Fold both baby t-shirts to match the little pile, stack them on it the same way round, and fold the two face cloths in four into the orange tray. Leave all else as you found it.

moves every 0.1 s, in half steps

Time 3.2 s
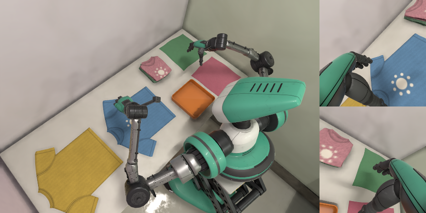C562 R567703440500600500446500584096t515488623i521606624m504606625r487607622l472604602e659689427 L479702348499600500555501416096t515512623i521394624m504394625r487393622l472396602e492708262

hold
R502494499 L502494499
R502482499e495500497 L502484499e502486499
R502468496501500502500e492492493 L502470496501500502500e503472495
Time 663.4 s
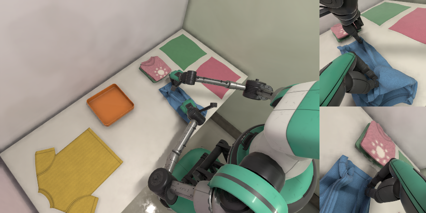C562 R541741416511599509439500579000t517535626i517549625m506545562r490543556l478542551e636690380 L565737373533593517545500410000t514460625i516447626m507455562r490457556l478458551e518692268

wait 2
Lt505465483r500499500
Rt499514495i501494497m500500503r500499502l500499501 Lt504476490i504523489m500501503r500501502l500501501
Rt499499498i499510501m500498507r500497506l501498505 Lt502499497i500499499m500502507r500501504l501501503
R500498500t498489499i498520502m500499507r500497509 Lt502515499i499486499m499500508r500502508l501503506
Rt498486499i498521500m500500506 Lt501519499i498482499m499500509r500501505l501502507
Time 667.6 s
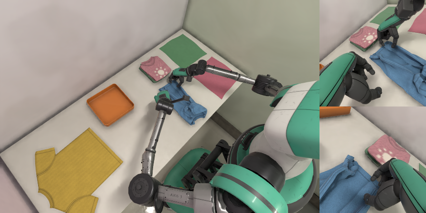C562 R542740416491598485416500553020t515523624i515571626m507544574r490540566l479539559e648685384 L528719371530595508527500404019t515477624i515429626m507457574r490460566l478460559e501673261

R501498501 L502506516
R501498501500502500500 L502510527499496501500
R503496500499502501500 L502512532499494501500
R503496500499502501500 L504516540500492503500
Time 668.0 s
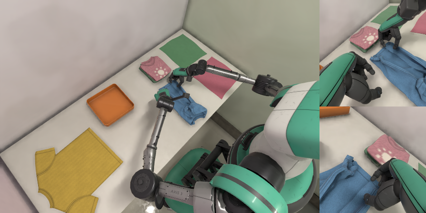C562 R542740416490598484416500554020t515523624i515571626m507544574r490540566l479539559e648685384 L528721376529595509529500404019t515477624i515429626m507457574r490460566l478460559e502674265

R504496501499502501500 L504518540500492503500
R501496501499502501500 L504520540500492503500
R501498501499502501500 L503522537500492503500
R503498503499504501500 L505526535500492503500
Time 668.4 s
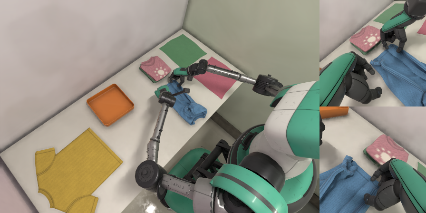C562 R543740416489598484417500555020t515523624i515571626m507544574r490540566l479539559e649685384 L529725384527596510535500406019t515477624i515429626m507457574r490460566l478460559e506676273

R506498503499504501500 L506526534500492503500
R506498503499504501500 L505528532500492503500
R506500503499504501500 L506530531500492503500
R506502503 L505532527500494503500
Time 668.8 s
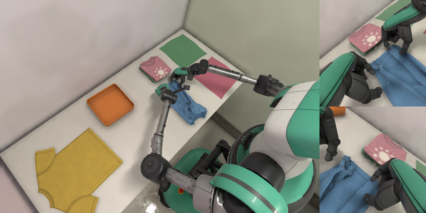C562 R544739417488598483418500558020t515523624i515571626m507544574r490540566l479539559e650685384 L529731391525596511540500408019t515477624i515429626m507457574r490460566l478460559e511678280

R506500503499502501500 L506530523500494503500
R504500501499502501500 L503524517500494503500
L503518511
R501500501500502500500 L500510506501498501500
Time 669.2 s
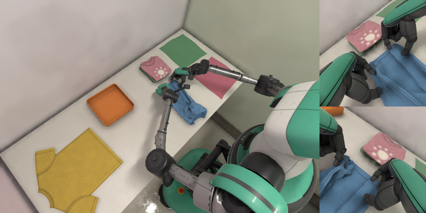C562 R544740417487598482419500559020t515523624i515571626m507544574r490540566l479539559e651685384 L530737395523597511543500410019t515477624i515429626m507457574r490460566l478460559e515680284

L501504501
hold
hold
L500500500
R501500499 L500504500
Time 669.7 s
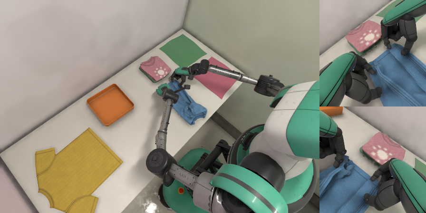C562 R545740418487598482420500560020t515523624i515571626m507544574r490540566l479539559e651685384 L530737395523597512543501410019t515477624i515429626m507457574r490460566l478460559e515680284

R503502500 L500508500
L501510499
R501502501 L503510500
R503502500 L503512500e500498503
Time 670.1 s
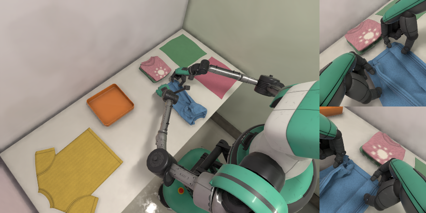C562 R545740418487598482420500559020t515523624i515571626m507544574r490540566l479539559e651685384 L530739395523597512543500410019t515477624i515429626m507457574r490460566l478460559e516681284

R503502500 L501510501
hold
R501500501 L500502500
hold
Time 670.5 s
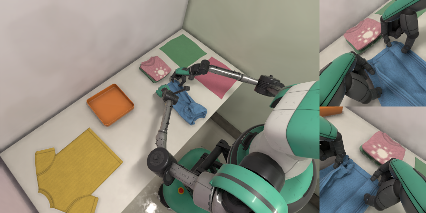C562 R545741418487598482420500559020t515523624i515571626m507544574r490540566l479539559e651685384 L531741396523597512543501410019t515477624i515429626m507457574r490460566l478460559e516681285

hold
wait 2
R499502499 L503502500
R499506499 L503504500
R500508497 L503506500
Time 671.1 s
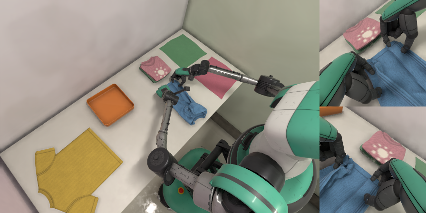C562 R545741418487598482420500559020t515523624i515571626m507544574r490540566l479539559e651686384 L531742396523597512543501410019t515477624i515429626m507457574r490460566l478460559e516681285

R500508497 L500506500
R499506499 L501506501
R499506499 L501506501
R499506499
